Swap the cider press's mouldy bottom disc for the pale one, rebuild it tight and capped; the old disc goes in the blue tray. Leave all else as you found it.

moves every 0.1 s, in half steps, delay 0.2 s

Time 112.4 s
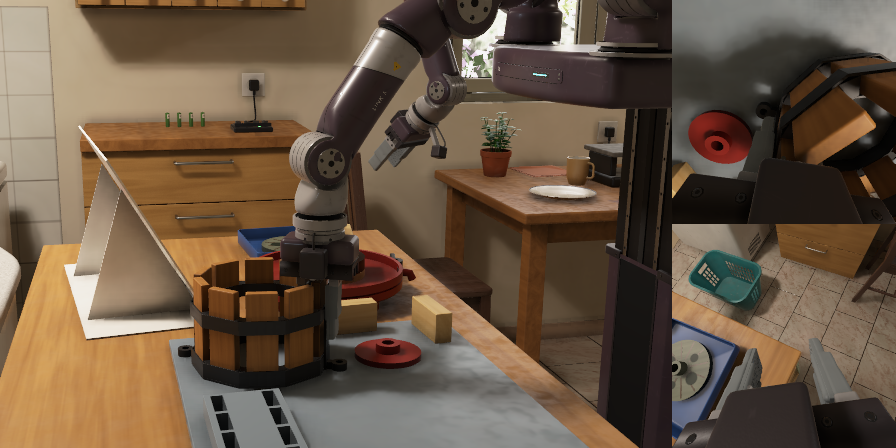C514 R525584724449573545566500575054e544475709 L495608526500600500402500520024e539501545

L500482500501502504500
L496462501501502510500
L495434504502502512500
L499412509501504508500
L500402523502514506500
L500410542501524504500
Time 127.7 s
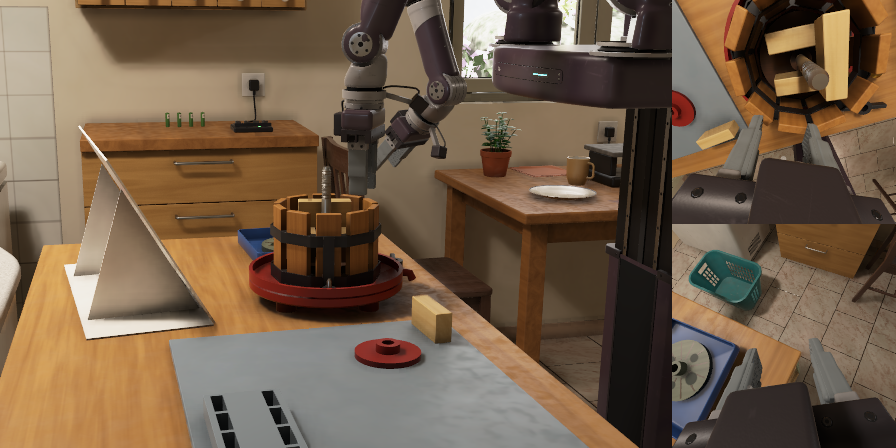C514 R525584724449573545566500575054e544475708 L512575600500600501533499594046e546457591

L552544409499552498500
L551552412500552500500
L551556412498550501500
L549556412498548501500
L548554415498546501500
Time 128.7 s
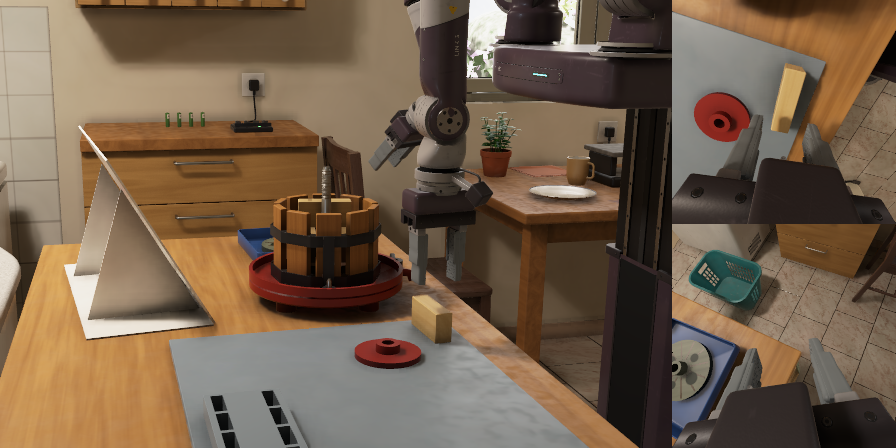C514 R525584724449573545566500575054e544475709 L536598556500600500593500536046e544472557

L500498500
Le520502508
Le519502506
Le519502506
hold
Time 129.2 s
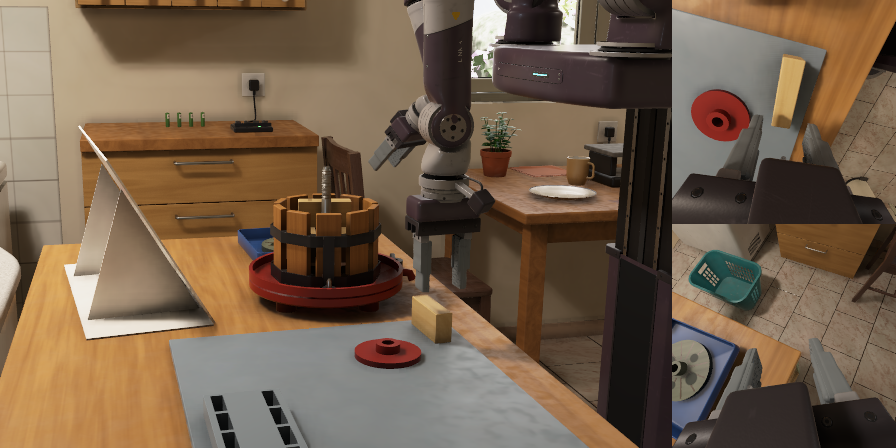C514 R525584724449573545566500575054e544475708 L538600553501600500595499531046e545474555

hold
L502516499
L502534499501498502500
L504542499
L502540499
L502536499
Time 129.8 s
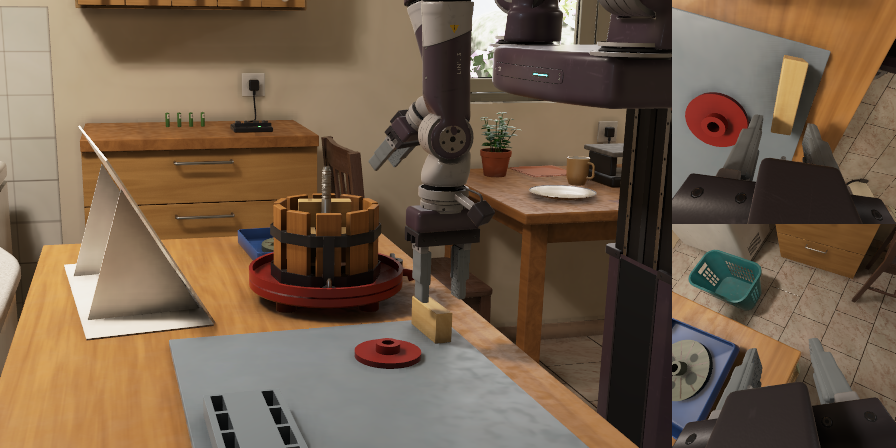C514 R525584724449573545566500575054e544475708 L538605553500600500595500532046e544478555

L502528499e493528498
L502514499e493516498
hold
hold
hold
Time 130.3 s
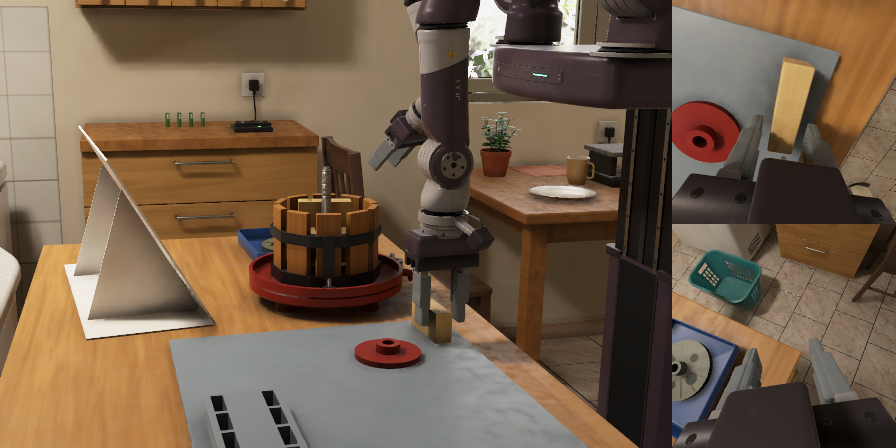C514 R525584724449573545566500575054e544475708 L538613553500600501595500532046e543486554

hold
L502500499500500500460
L502500499500500500460
L502498499500500500471
hold
L502484499
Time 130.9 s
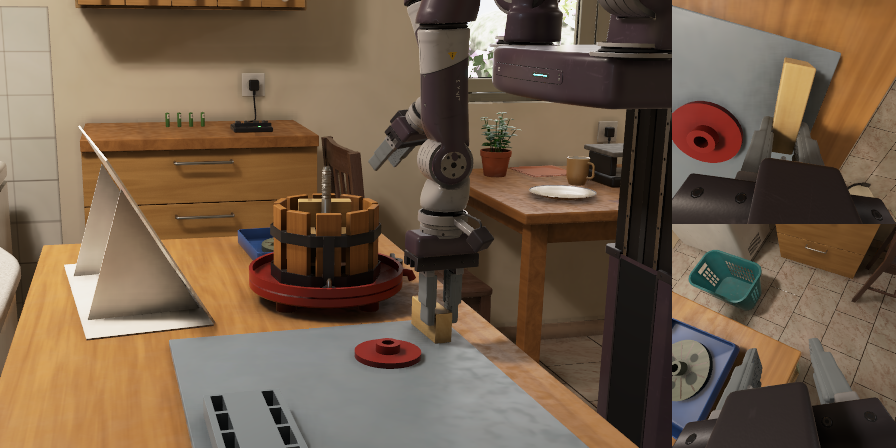C514 R525584724449573545566500575054e544475708 L538613553500600500595500532026e543486554

L502458499498498501500e523464511
L496440508500492500500e531448521
L490436520500480500500
L481436530500470500500
L478440533501466497500
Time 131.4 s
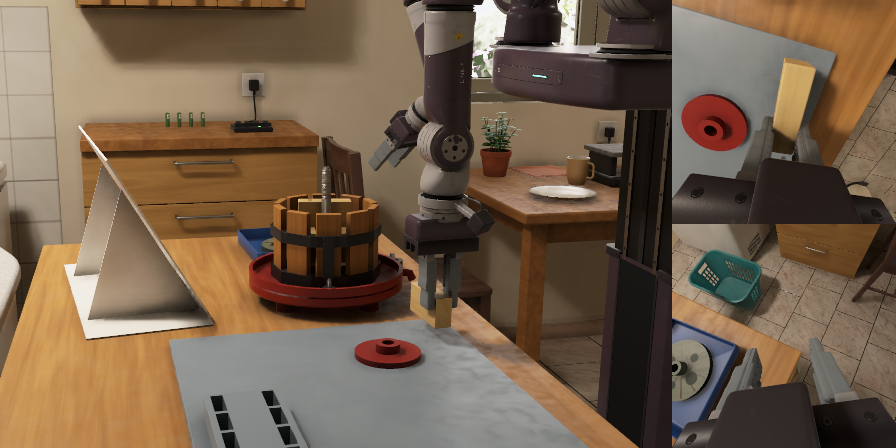C514 R525584724449573545566500575054e544475708 L537605554500600500594500534025e547479557

L476440534501466497500
L476440534502466499500
L479440535500464500500e514450533
L479438535500464500500
L479440535502464499500
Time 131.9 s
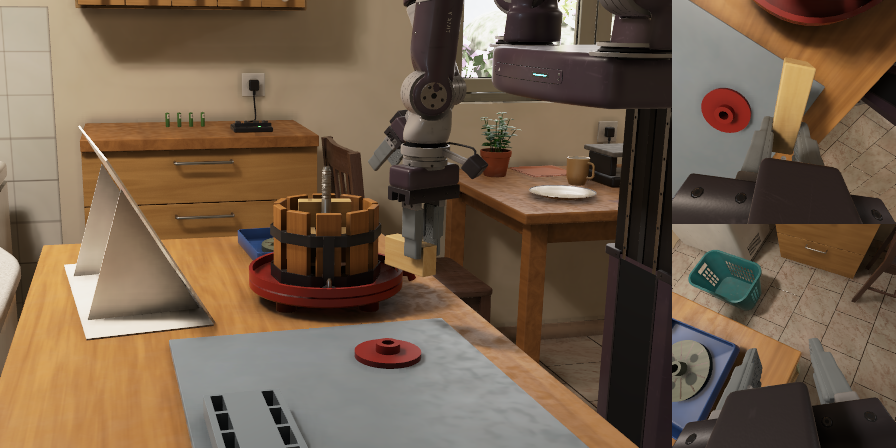C514 R525584724449573545566500575054e544475708 L531589563500600500580500561025e548464565

L476444534502464499500
L473450537502464499500
L471456542502464499500
L468466548500466500500
L464474553500466500500
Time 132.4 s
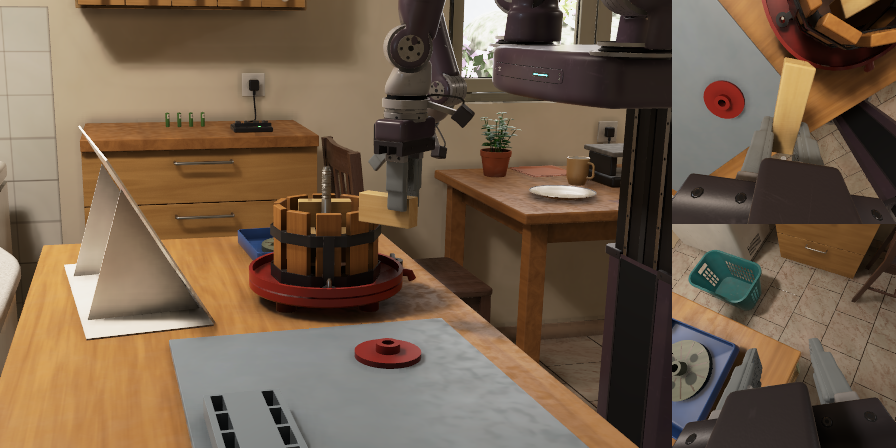C514 R525584724449573545566500575054e544475708 L524574573500600500555500584025e552453574

L463482558503466501500
L461486558503468501500
L460486559501468502500
L460486559501466502500
L462492554503466501500
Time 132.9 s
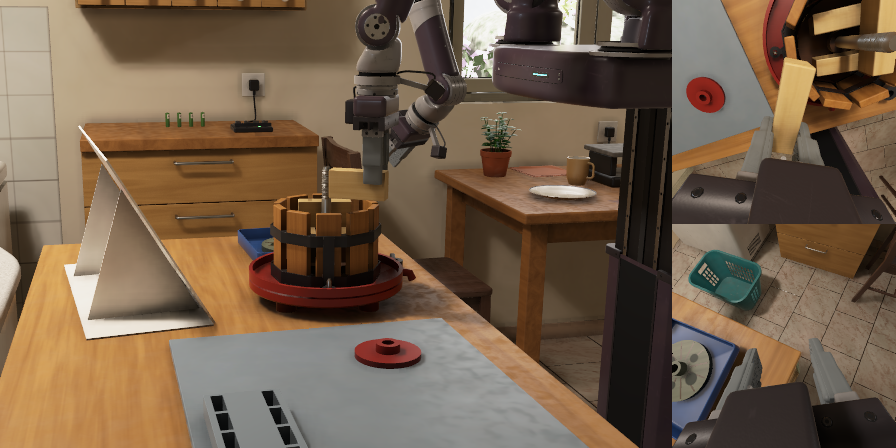C514 R525584724449573545566500575054e544475708 L514568588500600500526500597025e551451583

L466502548503468501500
L475526537500476500500
L487558522501486502500
L496574508
L500570500
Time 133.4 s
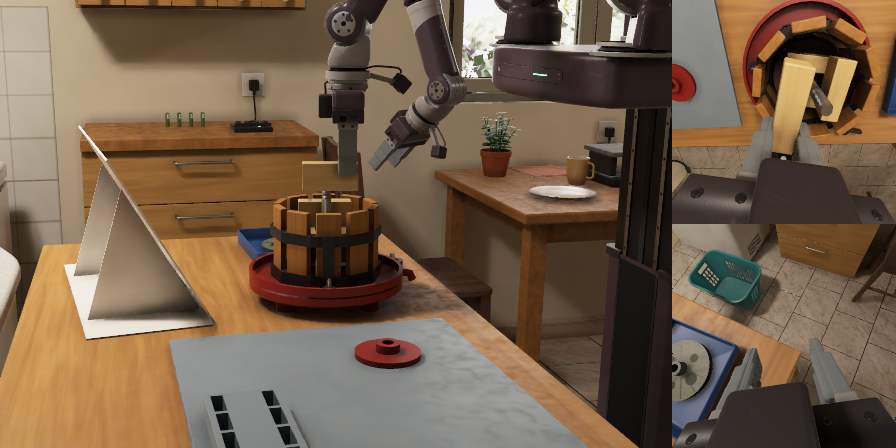C514 R525584724449573545566500575054e544475708 L504568602501600499496501600025e546457591

L503556497
L503540497
L506522498500500500500
L504508499
hold
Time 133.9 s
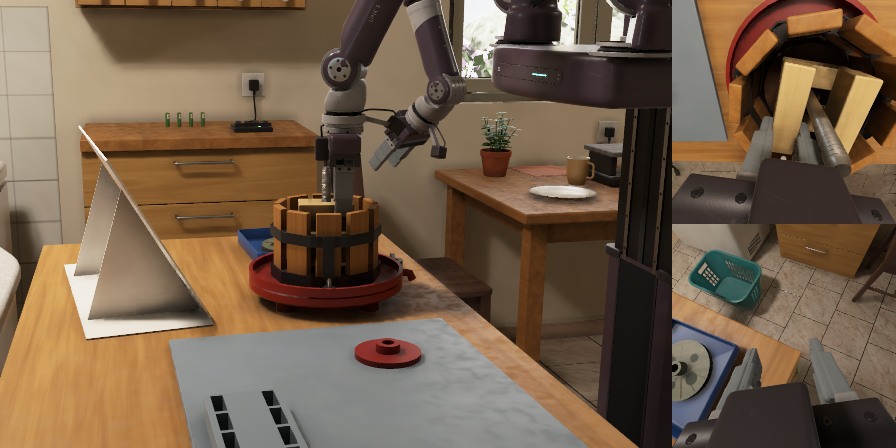C514 R525584724449573545566500575054e544475708 L503584603500600500494500600025e541470593

hold
hold
L503502497500500500510
hold
hold
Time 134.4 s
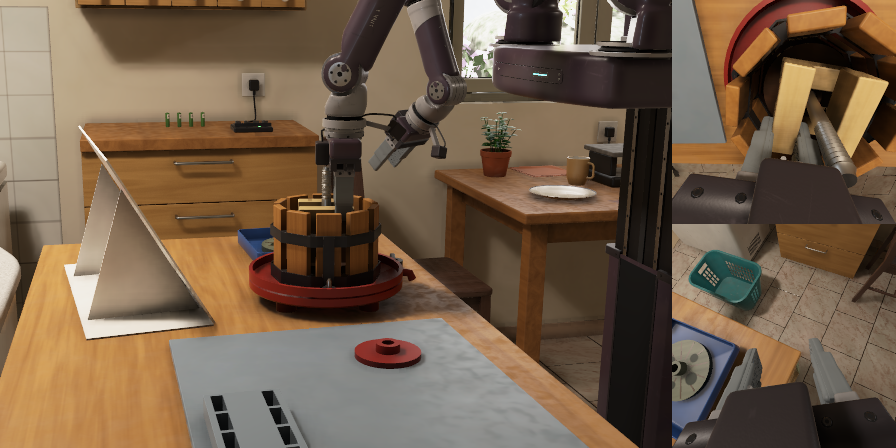C514 R525584724449573545566500575054e544475708 L503586603500600500494500600027e541471593

hold
L504482499
L504454499
L504440492
L508440480
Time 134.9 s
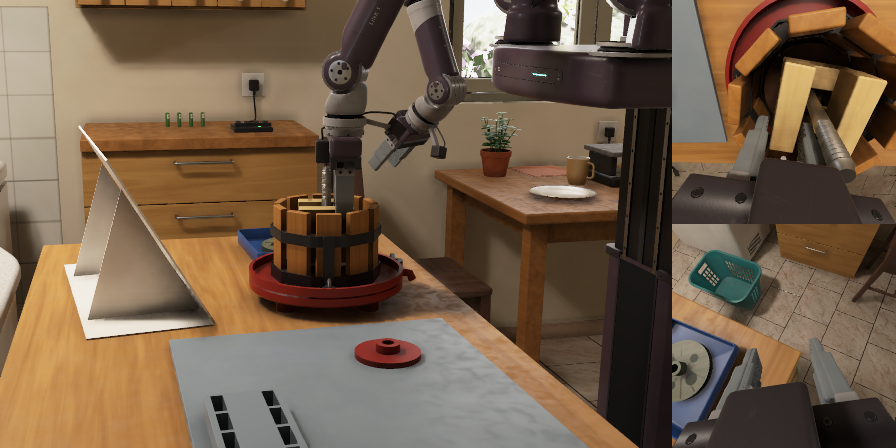C514 R525584724449573545566500575054e544475708 L503584603500600500494500600035e541470593

L512458455
L518484426
L522506407499500498517
L526520399
L526530399500498500500
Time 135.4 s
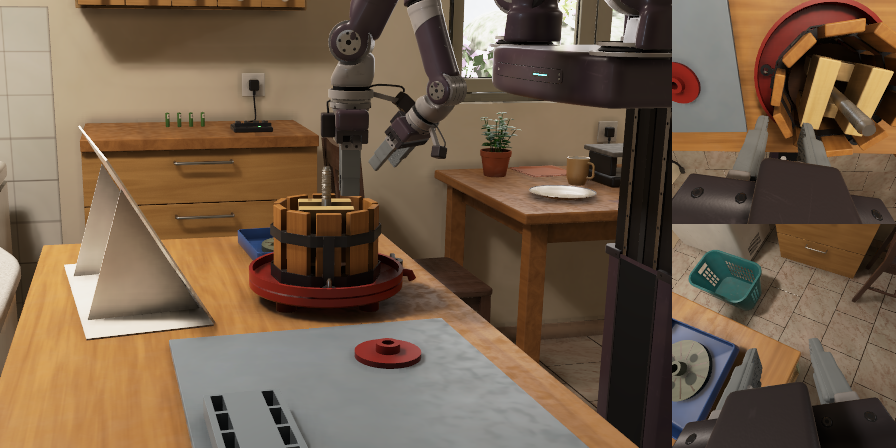C514 R525584724449573545566500575054e544475708 L505574594500600500494500600035e545459587

L524538402
L525548404
L524556406
L523562411498502501500
L521564412
